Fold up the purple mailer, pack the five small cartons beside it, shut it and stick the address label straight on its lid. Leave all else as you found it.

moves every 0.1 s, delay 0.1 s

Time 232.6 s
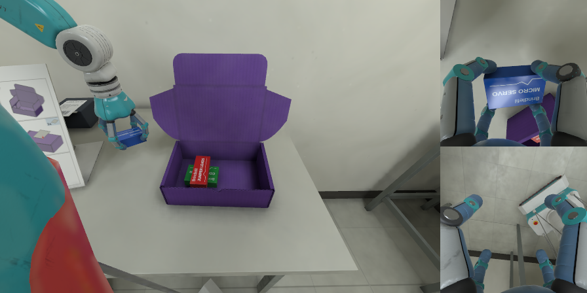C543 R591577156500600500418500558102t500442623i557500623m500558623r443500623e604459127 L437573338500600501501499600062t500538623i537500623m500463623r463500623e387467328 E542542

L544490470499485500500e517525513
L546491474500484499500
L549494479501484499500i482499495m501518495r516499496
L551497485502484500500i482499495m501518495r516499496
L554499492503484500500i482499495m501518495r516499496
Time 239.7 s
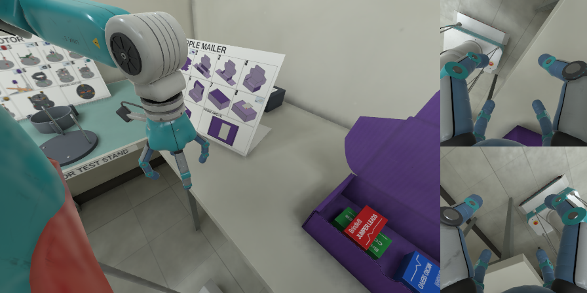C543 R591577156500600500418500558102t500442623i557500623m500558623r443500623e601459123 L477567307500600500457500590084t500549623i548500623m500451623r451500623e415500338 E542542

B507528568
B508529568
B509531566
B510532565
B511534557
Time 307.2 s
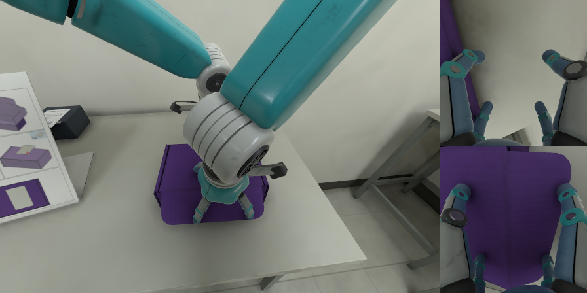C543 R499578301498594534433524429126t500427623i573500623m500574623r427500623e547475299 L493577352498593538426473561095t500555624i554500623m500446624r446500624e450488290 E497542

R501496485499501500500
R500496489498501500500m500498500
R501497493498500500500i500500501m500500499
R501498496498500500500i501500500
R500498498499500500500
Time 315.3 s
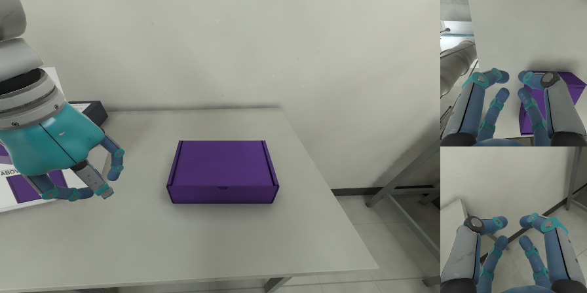C542 R611557293530540587527584452027t500480623i520500623m500520623r480500623e632477267 L453553287499600507424494565022t500518623i517500623m500482623r483500623e404448291 E497542

L499499500 B494504562
B493505569
L499499499 B492507575
R500499500500499500500 B492509583
R499499500 L500499499500499500500 B492511588
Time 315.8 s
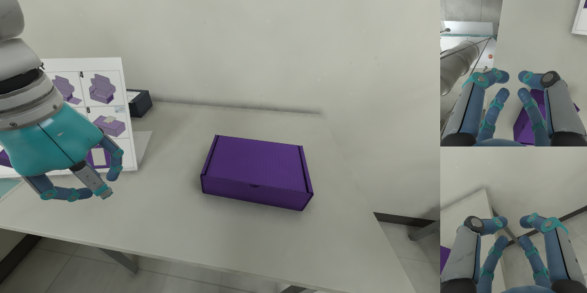C543 R611557293530540587527584452027t500480623i520500623m500520623r480500623e633477266 L453553287499600507424495565022t500518623i517500623m500482623r483500623e404448292 E497542

R499499501 B492512592
B492514596
B492516598
B493518600
B495521600
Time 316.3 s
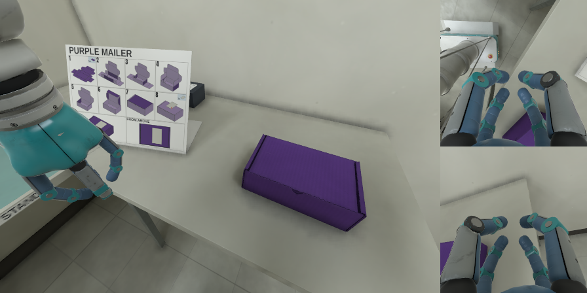C542 R611557294529540587527584453027t500480623i520500623m500520623r480500623e633477266 L453553287499600507423494564022t500518623i517500623m500482623r483500623e405448292 E497542

L499499501 B495522596
B495524588
B496526581
B496528574
B496530562
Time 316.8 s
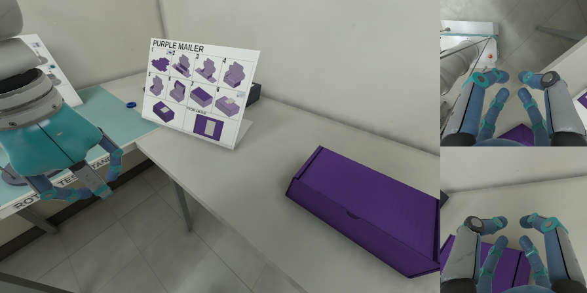C542 R611557294529540587527584453027t500480623i520500623m500520623r480500623e633477266 L453553287499600507423494564022t500518623i517500623m500482623r483500623e404448291 E497542

R500499499 B497531555
B497533548
R500499500 B497535531
R501499498500501500500 L501499500500501500500 B498536524
B499537517
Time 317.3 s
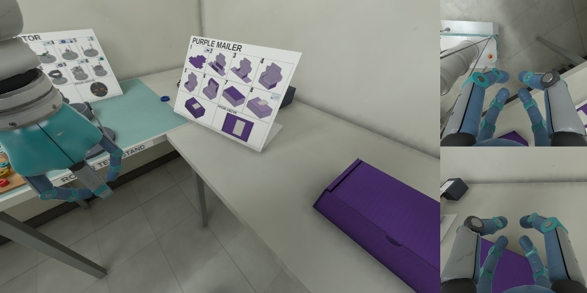C543 R611557293529540587527584452027t500480623i520500623m500520623r480500623e632477267 L453553287499600507424495564022t500518623i517500623m500482623r483500623e403448289 E497542

R500499499 B502538506
B510539512
B522539517
B532539528
B539539539
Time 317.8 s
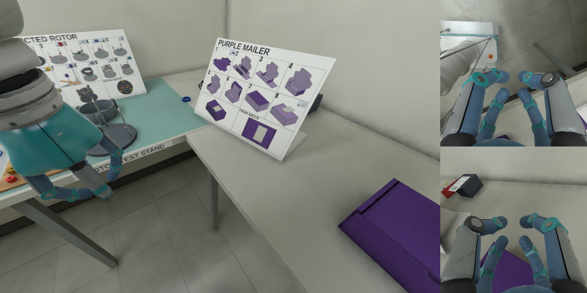C542 R611557293530540587527584453027t500480623i520500623m500520623r480500623e633477265 L453553287499600508424494565022t500518623i517500623m500482623r483500623e404448289 E497542

B543539546
B543539543
B539541536
B529542523
B519543506
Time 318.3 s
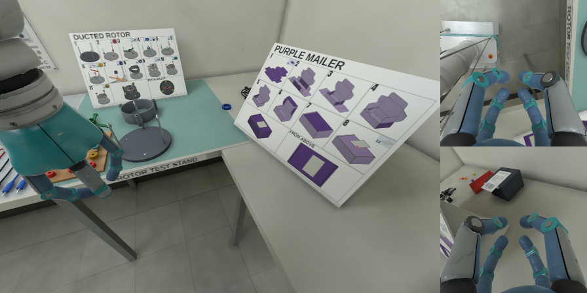C543 R611557293530540587527584452027t500480623i520500623m500520623r480500623e633477264 L453553287499600507424495565022t500518623i517500623m500482623r483500623e404448288 E497542

hold
hold
R502498495
hold
hold
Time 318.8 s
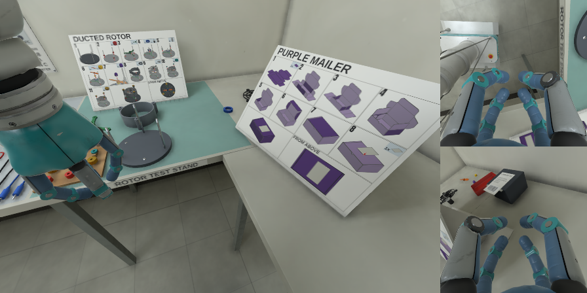C542 R611557293530540587527584452027t500480623i520500623m500520623r480500623e631477269 L453553287499600507424494565022t500518623i517500623m500482623r483500623e402448289 E497542

hold
hold
hold
hold
hold
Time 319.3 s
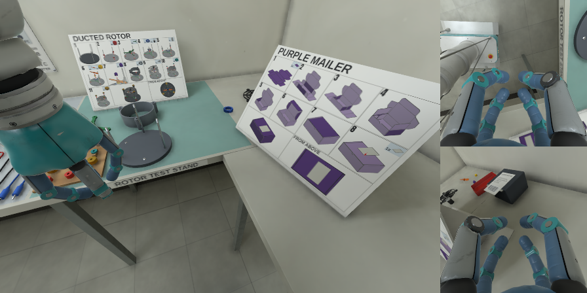C543 R611557293530540587527584452027t500480623i520500623m500520623r480500623e632477269 L453553287499600507424495565022t500518623i517500623m500482623r483500623e402448289 E497542

B500500500 E496500
E478499
E448496
R499498502 L499499498 E414494
E386491
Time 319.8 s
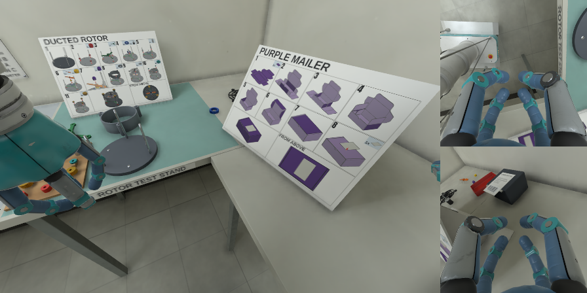C542 R603557306519540590533584456027t500480623i520500623m500520623r480500623e626477284 L446553281498600507417495555022t500518623i517500623m500482623r483500623e396448276 E490541

R500499498 E369490
L500499501 E367490
R500499499 E380491
E408493
E444496
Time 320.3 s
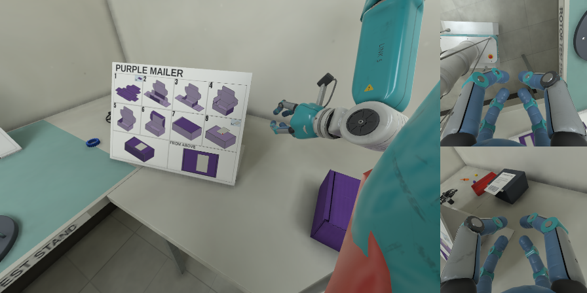C539 R533558354460540582553584485027t500480623i520500623m500520623r480500623e565478351 L425555238494600504400495492022t500518623i517500623m500482623r483500623e389449203 E452539

hold
R501499500
hold
L501499500
hold
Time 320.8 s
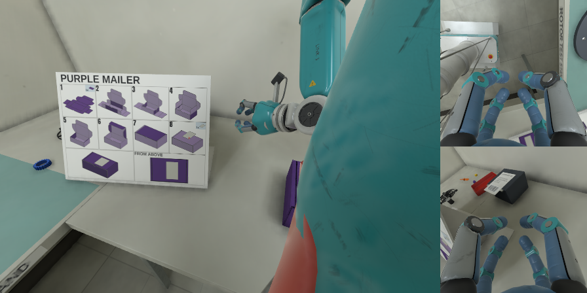C539 R516558357449540576554584493027t500480623i520500623m500520623r480500623e547478359 L424555227494600504403495478022t500518623i517500623m500482623r483500623e393449188 E444538

hold
R489507514504497501500e506506499
R478515528507494502500e511511498
R475519534509493502500e512517497
R475518533509493502500e510518497
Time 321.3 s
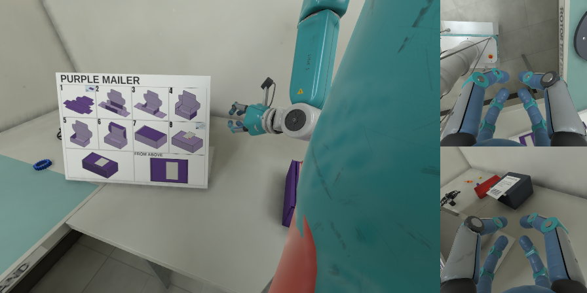C539 R509563365444534576553585501027t500480623i520500623m500520623r480500623e550481359 L425555227494600504403495478022t500518623i517500623m500482623r483500623e393450188 E444538

R474518532509493502500e507521496
R474517530509493502500e496521496 L500498500
R473518528510492502500
R471517526511492502500
R471516523511492502500
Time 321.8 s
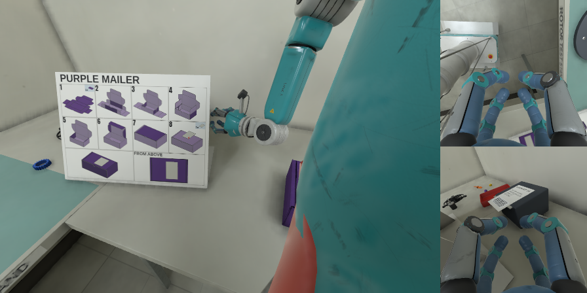C539 R495572382433518572548584524027t500480623i520500623m500520623r480500623e549492357 L425554228494600504403495478022t500518623i517500623m500482623r483500623e393449188 E444538

R470514521509493502500
R471510517505496501500
R473505514502498500500
R483501507
R494499502
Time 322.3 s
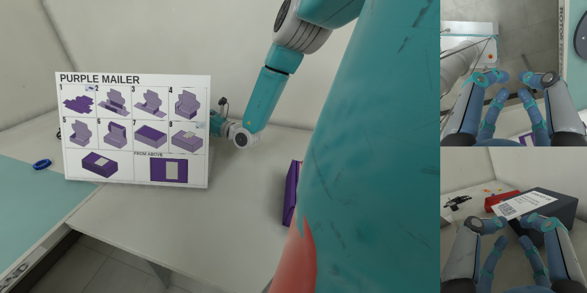C539 R479578392426508567544582538027t500480623i520500623m500520623r480500623e539504352 L425554228494600504403495478022t500518623i517500623m500482623r483500623e393449188 E444538

hold
hold
R492497503500501500500
R484496506500502500500
R480497507e484502497
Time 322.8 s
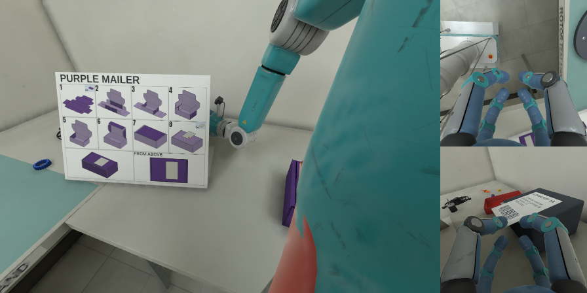C539 R476578393427509568544582537027t500480623i520500623m500520623r480500623e537504352 L424554228494600504403495478022t500518623i517500623m500482623r483500623e393449188 E444538

R482498507
R488498504
R497499502
R501499500
Rt500504500i496500500m500497500r503500500
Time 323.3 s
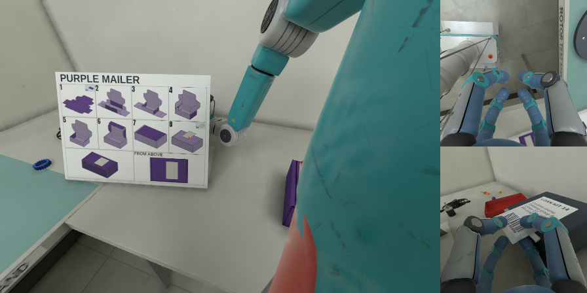C539 R470577396428509568544582537027t500480623i520500623m500520623r480500623e532505351 L425554228494600504403495478022t500518623i517500623m500482623r483500623e393449188 E444538

Rt500505500i495500500m500496500r504500500
Ri495500500
Rt500505500i494500500m500496500r504500500
Rt500505500i494500499m500496500r504500500
Rt500505500i494500499m500496500r504500500
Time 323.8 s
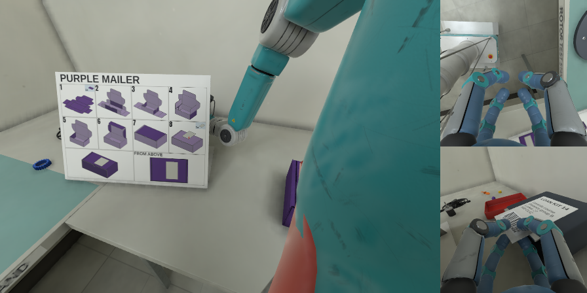C539 R470578396428509568544582537016t500486623i514500624m500515623r484500623e532505351 L425554228494600504403495478022t500518623i517500623m500482623r483500623e393449188 E444538

Rt500505500i494500500m500496500r504500500
Rt500505500m500495500r504500500
Rt500505500i495500500m500495500r505500500
Rt500505500m500495500r505500500
Rt500505500i499500499m500495500r501500500
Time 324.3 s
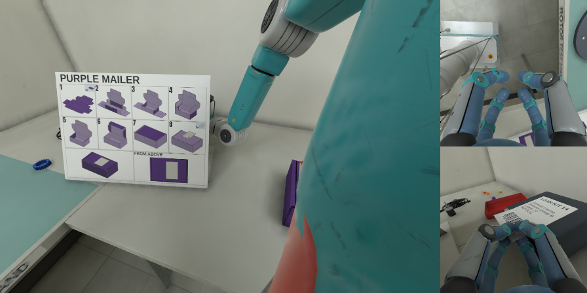C539 R470577396428509568544582537003t500493624i508500624m500509623r489500624e532505351 L425554228494600504403495478022t500518623i517500623m500482623r483500623e393449188 E444538

Rt500502499i497500499m500498500r502500499
Rt500506496i490500495m500493496r508500496
Rt500510493i484500491m500487492r515500492
Rt500513492i481500488m500483489r518500489
R501498500i481500488r516500490
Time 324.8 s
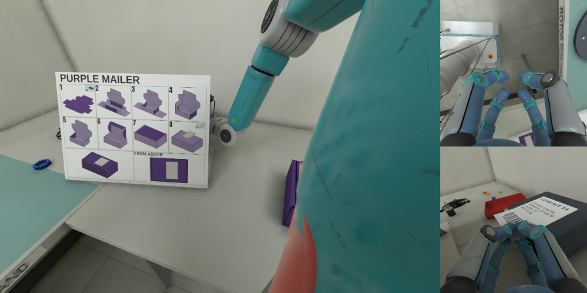C539 R470577396428509568544582537000t500494623i507500624m500507623r492500623e532505351 L425554228494600504403495478022t500518623i517500623m500482623r483500623e393449188 E444538

R501492500493500502500m500485490r515500491
R502484501487500504500
R502476503490500504500
R503471505
R503469506504500499500
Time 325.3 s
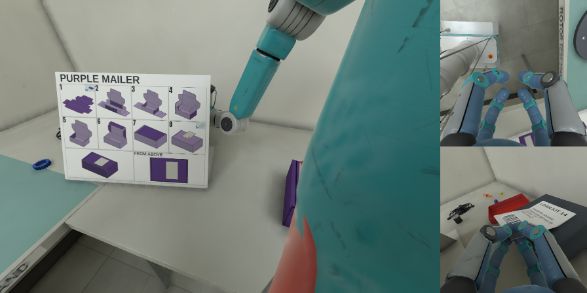C539 R470571397427514567541588526000t500494623i507500623m500506622r493500622e536497354 L425554228494600504403495478022t500518623i517500623m500482623r483500623e393449188 E444538

R503470506508500497500
R502481504507500498500
hold
R500498500
hold
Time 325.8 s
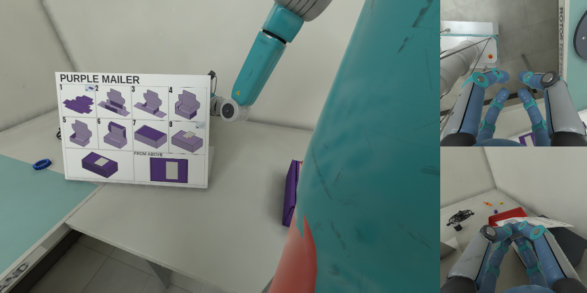C539 R471561399428510568543584533000t500494623i507500623m500506622r493500622e539489357 L425554228494600504403495478022t500518623i517500623m500482623r483500623e393449188 E444538

R503498499500499500500
R518497495500496500500r514499492
R534496491500492500500
R542494488500489500500e536489502
R544493486500488500500e535488501
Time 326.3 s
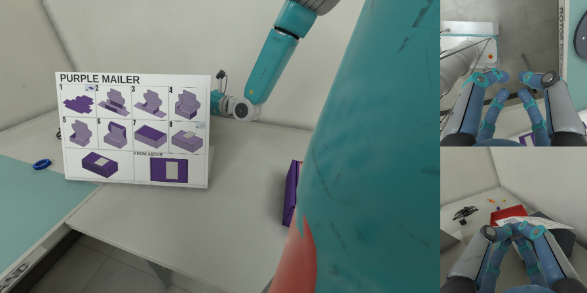C539 R480560396422511562541584536000t500494623i507500623m500506622r493500622e544487358 L425554228494600504403495478022t500518623i517500623m500482623r483500623e393449188 E444538

R543494482500489500500e533490499
R542495478500489500500e534492497
R542494475500488501500t500513492m501486491r513499492e531492496
R542494471500488501500e531493494
R540495469500488500500e529493493
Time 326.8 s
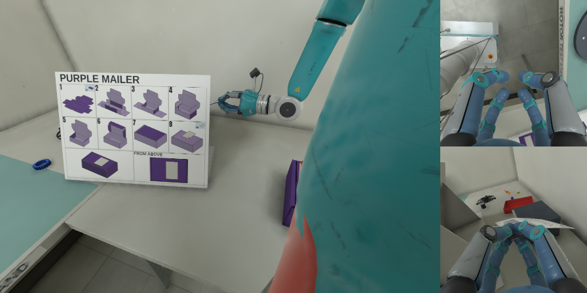C539 R503557385411511544532584544000t500494623i507500623m500506622r493500622e563481357 L425554228494600504403495478022t500518623i517500623m500482623r483500623e393449188 E444538

R538495467500488500500e522494494
R535495465500488501500m501486491r513499492e519495494
R533494463500487500500m501486491r513499492e521494493
R531494461500486500500m501486491r513499493e517494494
R528494459500486500500m501486491r513499493e513495495
